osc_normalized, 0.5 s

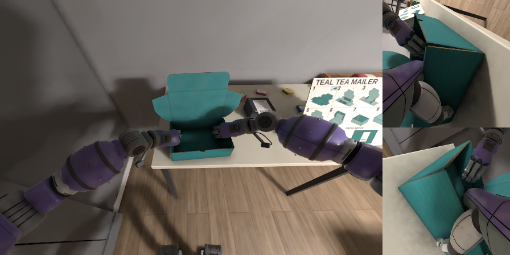R 539 -153 23, 52 5 -85, -13 99 -1, 25, tips 16 30 123, 21 71 125, 4 68 125, -13 65 122. L 516 91 25, 67 7 -74, -8 100 3, 4, tips 13 -38 123, 21 -57 125, 4 -57 123, -13 -57 121. Base. Head 0 50. Camera 166 0 520, 64 0 -77, 0 -100 0

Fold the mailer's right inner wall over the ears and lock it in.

[0.002, -0.020, 0.010, 0.127, 0.011, 0.072, 1.00, 0.006, 0.075, -0.027, -0.002, -0.066, -0.019, -0.002, -0.037, -0.006, 0.007, -0.047, -0.014, 0.000, 0.000, 0.000, 0.000, 0.000, 0.000, 1.00, 0.000, 0.000, 0.000, 0.000, 0.000, 0.000, 0.000, 0.000, 0.000, 0.000, 0.000, 0.000, 0.000, 0.000, 0.000, 0.000, 0.000]
